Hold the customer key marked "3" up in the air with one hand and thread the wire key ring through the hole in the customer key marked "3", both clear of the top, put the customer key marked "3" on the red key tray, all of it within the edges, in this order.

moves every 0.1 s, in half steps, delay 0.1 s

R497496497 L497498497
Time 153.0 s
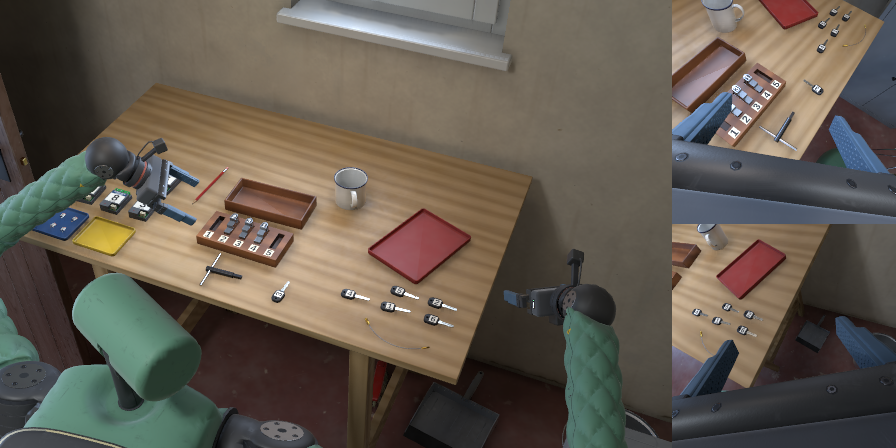C542 R599790522482562576598505520110e579768358 L420788586576564511507509401110e279828572

R497494497 L497496497
R496488499e506492508 L497490500e504494501
R497480500e506484508 L497480500e504486501
R499472499e506476508 L497472497e504478501
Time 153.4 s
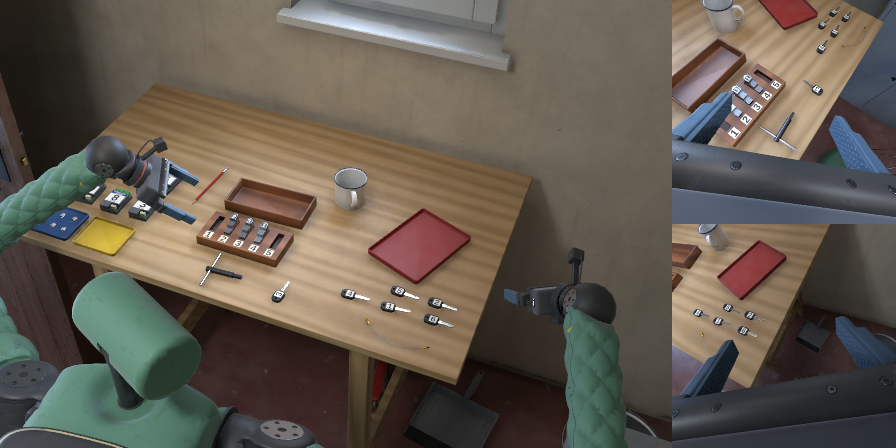C542 R599788522481562576598505520110e579766358 L421786586576564511507509401110e279826572

R497466497e506470508 L497466497e504470501
R497458497e506462508 L497458497e504464501
R497452497e506460508 L496454499e506460503
R497444497e507460510 L497448500e509458505
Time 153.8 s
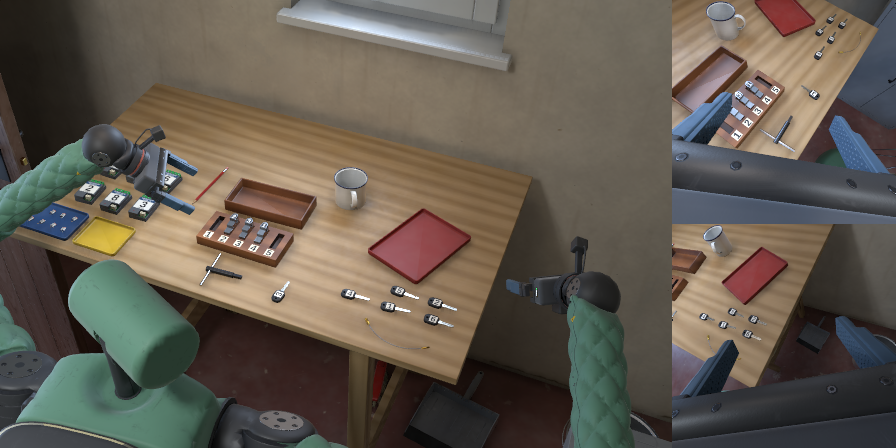C542 R599780522481562576598505520110e579758358 L420777586576564511507509401110e279818573

R497448500e507458510 L499448499e507458504
R497450500e507456510 L497452497e506456503
R497456497e506458508 L497458497e501462501
R497456497e506460508 L497458497e504462501
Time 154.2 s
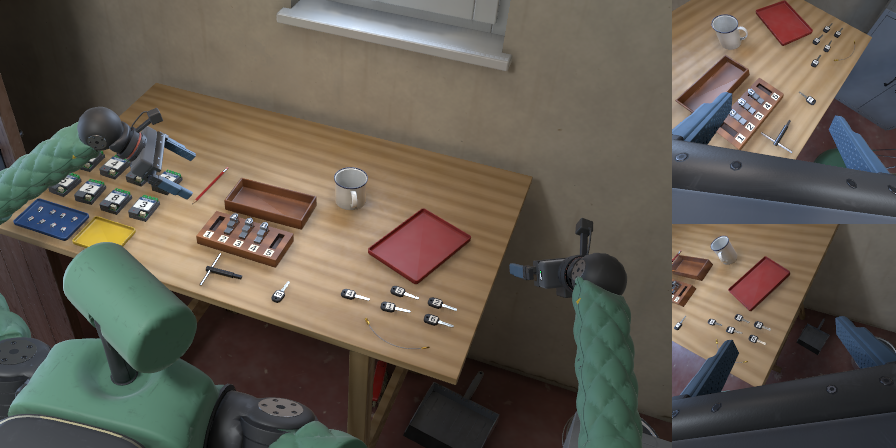C542 R599769522481562576598505520110e579749358 L421767586576564511507509401110e279808573

R497456497e506460508 L496456499e504462501
R497454497e507460510 L496454499e506460503
R499452499e507458510 L499452499e506458503
R497450500e507456510 L499452499e506458503
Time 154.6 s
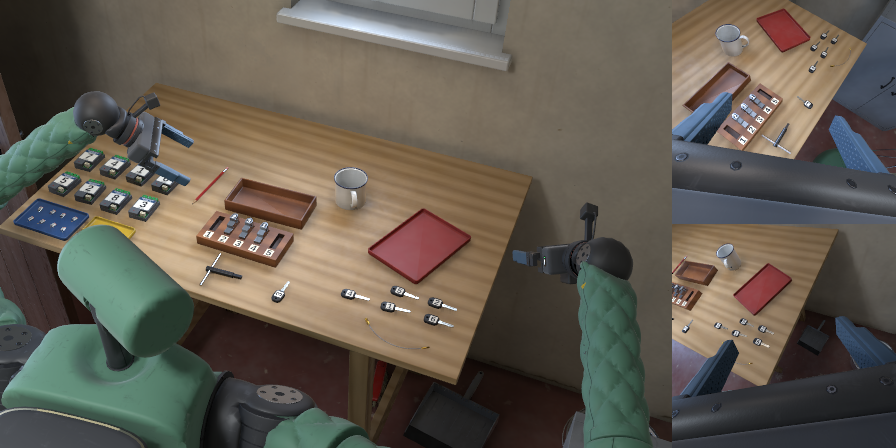C542 R599760522481562576598505520110e579740358 L421757586576564511507509401110e279798573

R496450499e506456508 L497452497e503458503
R497454497e506458508 L496456499e503460503
R497458497e506462508 L496460499e504464501
R497458497e507462510 L497460497e504464501
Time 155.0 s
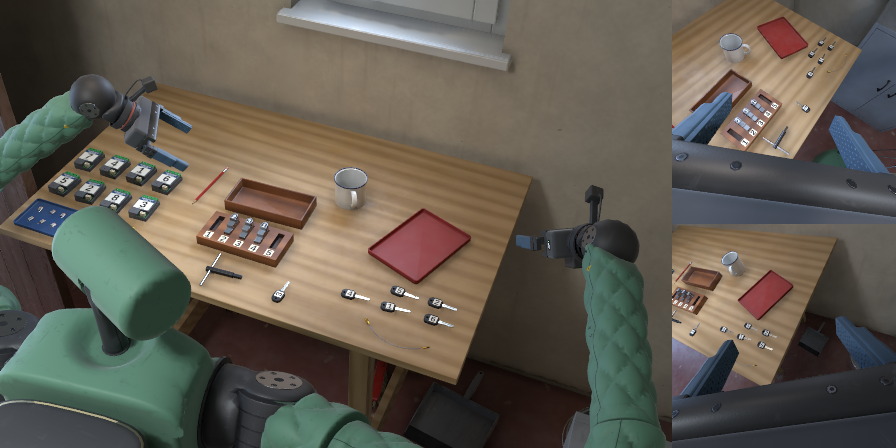C542 R599751522481562576598505520110e579730358 L420748586576564511507509401110e279789573

R496454499e507460510 L497456497e506462503
R497456497e507460510 L497456497e506462503
R497454497e507458510 L496454499e506460503
R497454497e507458510 L496456499e504460501
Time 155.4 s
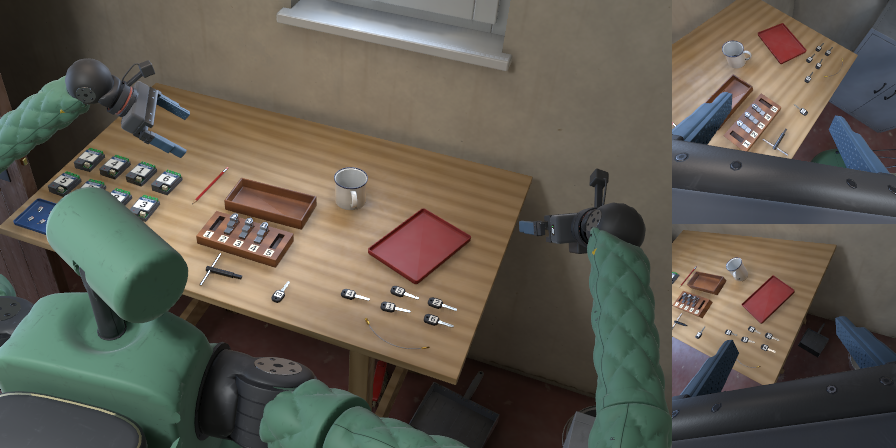C542 R599741522481562576598505520110e579721358 L421739586576564511507509401110e279780573

R496450499e507458510 L497452497e504458504
R496454499e507460510 L497456497e506460503
R497456497e507460510 L497456497e506462503
R497454497e507458510 L496454499e506460503
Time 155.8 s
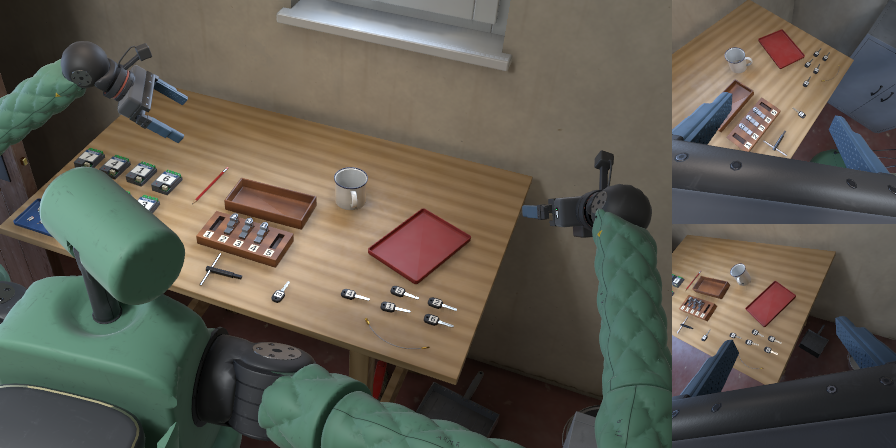C542 R599732522481562576598505520110e579712358 L421730586576564511507508401110e279770573

R497454497e507458510 L496454499e506460503
R496454499e507458510 L497456497e504460501
R496452499e507458510 L497454497e506458503
R497452497e507458510 L496452499e506458503
